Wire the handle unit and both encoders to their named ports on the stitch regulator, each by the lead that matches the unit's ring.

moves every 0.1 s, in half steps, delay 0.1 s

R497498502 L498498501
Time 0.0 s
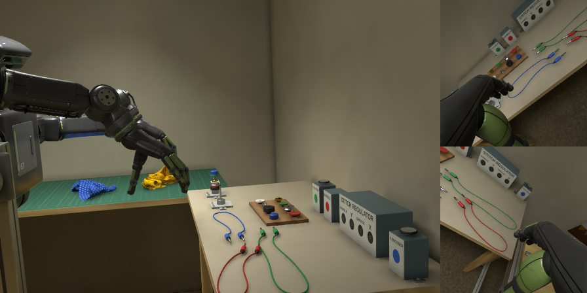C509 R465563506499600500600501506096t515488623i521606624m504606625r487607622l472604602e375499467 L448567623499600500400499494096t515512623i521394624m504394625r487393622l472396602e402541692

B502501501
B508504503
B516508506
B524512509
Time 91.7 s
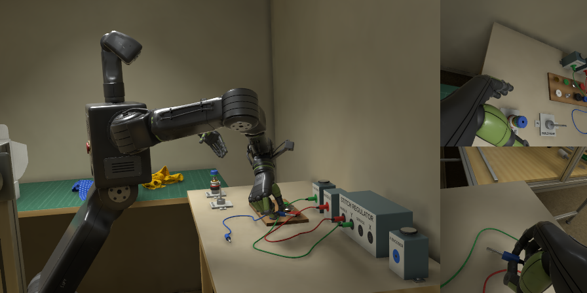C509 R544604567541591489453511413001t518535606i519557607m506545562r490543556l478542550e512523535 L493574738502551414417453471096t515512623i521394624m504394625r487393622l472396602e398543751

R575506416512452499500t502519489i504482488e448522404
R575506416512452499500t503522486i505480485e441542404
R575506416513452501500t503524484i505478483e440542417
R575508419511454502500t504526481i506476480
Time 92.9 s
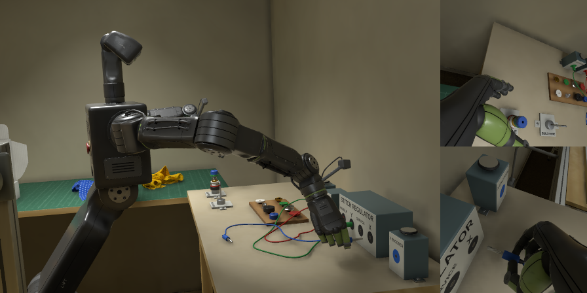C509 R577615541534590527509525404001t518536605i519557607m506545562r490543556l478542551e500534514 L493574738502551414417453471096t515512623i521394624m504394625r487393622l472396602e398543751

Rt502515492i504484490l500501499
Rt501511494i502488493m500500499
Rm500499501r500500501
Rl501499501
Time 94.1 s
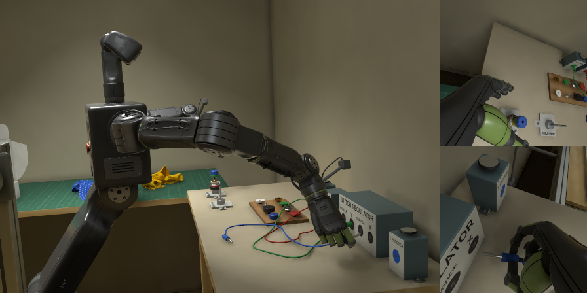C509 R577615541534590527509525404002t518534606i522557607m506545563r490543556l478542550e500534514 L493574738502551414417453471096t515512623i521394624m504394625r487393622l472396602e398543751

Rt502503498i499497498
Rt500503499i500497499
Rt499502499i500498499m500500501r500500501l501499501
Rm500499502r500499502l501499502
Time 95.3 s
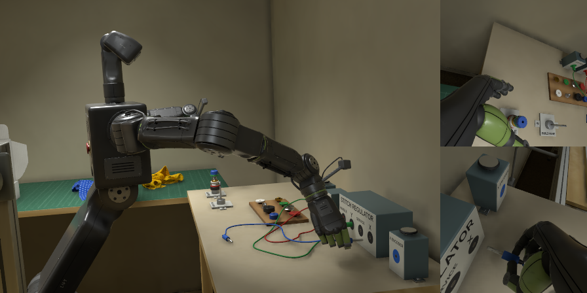C509 R577615541534590527509525404002t519535606i519557607m506545564r490543557l478541552e500534514 L493574738502551414417453471096t515512623i521394624m504394625r487393622l472396602e398543751

hold
R500498500
R506498501500498500500
R508496501502496499500
R508496501502494499500
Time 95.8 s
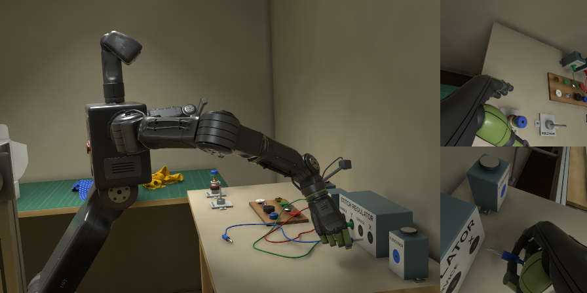C509 R578615541534590528510526404002t519535606i519557607m506545563r490543556l478542551e500534515 L493574738502551414417453471096t515512623i521394624m504394625r487393622l472396602e398543751

R507496500
R507496500502496499500
R507498500502496499500
R507498500500496497500
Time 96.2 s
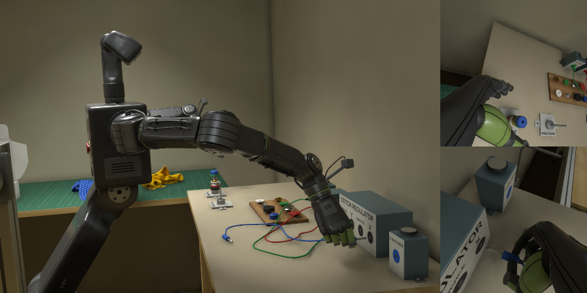C509 R580614541533589530514527405002t519535606i519557607m506545563r490543556l478542551e500535515 L493574738502551414417453471096t515512623i521394624m504394625r487393622l472396602e398543751

R508496501
R507496500
R507498500
R507498500
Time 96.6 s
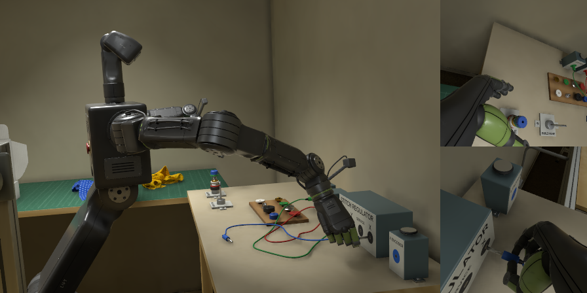C509 R582614542534589530515526405002t519535606i519557607m506545563r490543556l478542551e501535516 L493574738502551414417453471096t515512623i521394624m504394625r487393622l472396602e398543751

R507498500
R508498501
hold
hold
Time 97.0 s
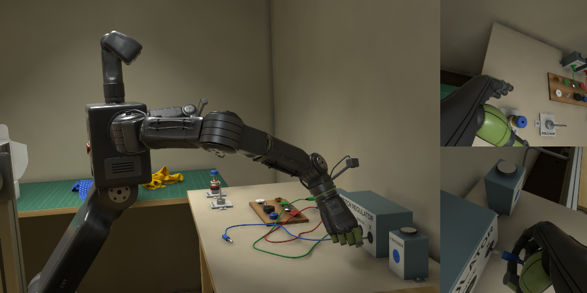C509 R584614542534589530515527405002t519535606i519557607m506545563r490543556l478542551e502535517 L493574738502551414417453471096t515512623i521394624m504394625r487393622l472396602e398543751

hold
Rt501512494i502488493
Ri502487492
R503498500t501513494
R508496501t501514493i502485491
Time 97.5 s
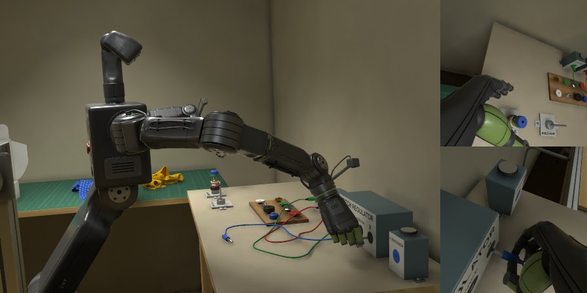C509 R584614542534589530515527405002t519535606i520557608m506545563r490543556l478542551e503535518 L493574738502551414417453471096t515512623i521394624m504394625r487393622l472396602e398543751

R510494503t501517491i502483489
R511494505t502520488i503480486
R514496505t503522486i504478484
R516496506t504524484i505476482
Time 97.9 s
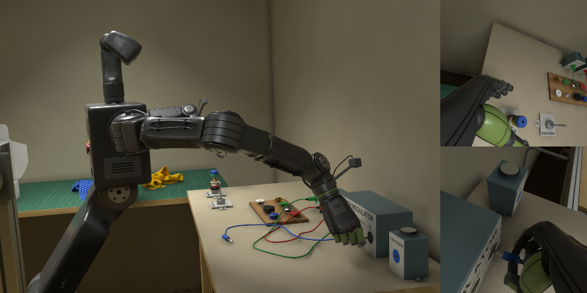C509 R586614542534589530515526405001t517535606i519557607m506545563r490543556l478542551e504535519 L493574738502551414417453471096t515512623i521394624m504394625r487393622l472396602e398543751

R515496504t505527481i506475479
R512496503
R515494504
R520494503
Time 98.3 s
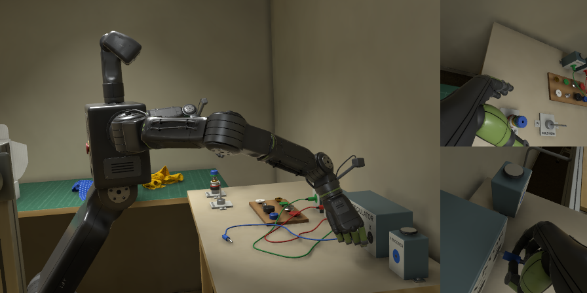C509 R587614542533589530514526405001t517536605i518558607m506545563r490543556l478542551e505536521 L493574738502551414417453471096t515512623i521394624m504394625r487393622l472396602e399543751

R523496505
R526496506
R528496505
R528496505
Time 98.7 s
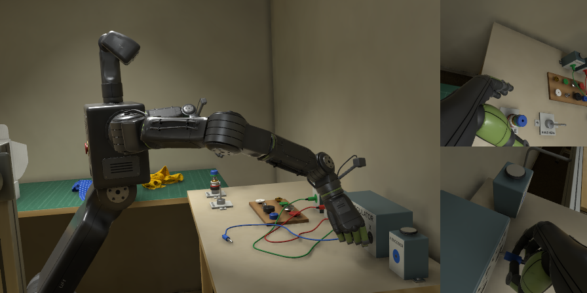C509 R589614543534589530514526405000t516536605i518558608m506545563r490543556l478542551e506536523 L492574738502551414417453471096t515512623i521394624m504394625r487393622l472396602e398543751

R516496501
R506496501
hold
hold
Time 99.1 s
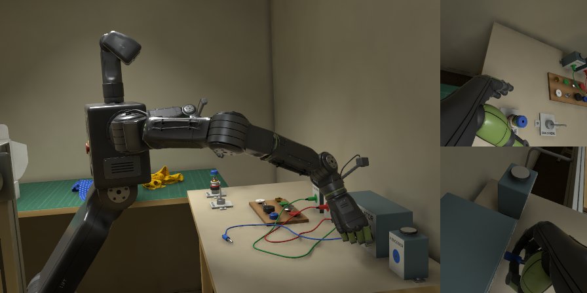C509 R590614543534589530514526405000t516536605i518558608m506545563r490543556l478542551e506536523 L493574738502551414417453471096t515512623i521394624m504394625r487393622l472396602e398543751

R506496501
hold
R503496500
R500498500
R494498499
hold
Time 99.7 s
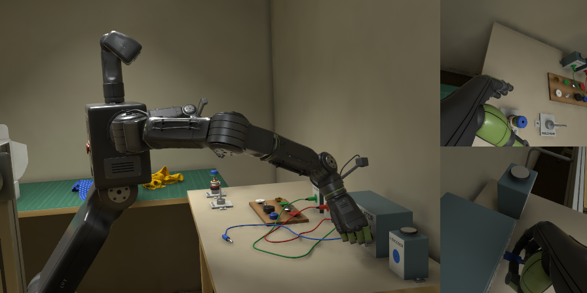C509 R590614543534589530515526405000t517536605i518558608m506545563r490543556l478542551e506536522 L493574738502551414417453471096t515512623i521394624m504394625r487393622l472396602e398543751

R494496499
Rt504524483i506476482m500500499r500501499l500500499
Rt504526481i506474480
Rt503521486i505479485
R497498500t501508496i502492496m500500501r500499500l500500501
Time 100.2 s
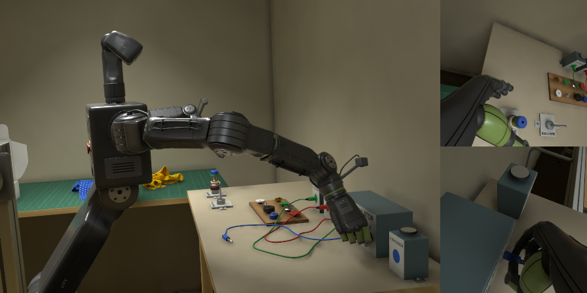C509 R590614543534589530515527405000t517536606i518558608m506545562r490543555l478542551e506536521 L493574738502551414417453471096t515512623i521394624m504394625r487393622l472396602e398543751

Rt500499500i500501500m500500501r500499501
R499498498t500497500i499503500
Rt500495499i499504499
Rt500491500i499508499m500499505r500500503l501499503
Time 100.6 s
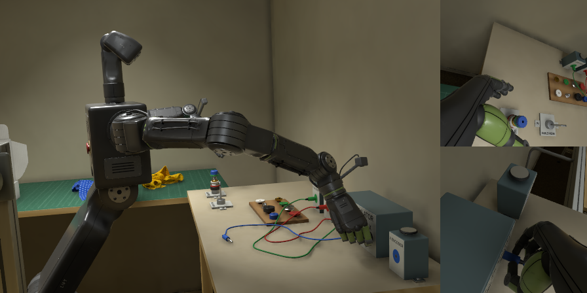C509 R590614543534589530515527405006t517532606i518561608m506545563r490542556l477542551e506536522 L493574738502551414417453471096t515512623i521394624m504394625r487393622l472396602e398543751

R497496500t500493501m500500506r500499504
R493486497t500497501i499504500m500500506r500497505l501498505
R486472498t500501500m500500505r500498505l500500503
R472456503500504500500i500499500m500499505r500499505l500500503e486474483
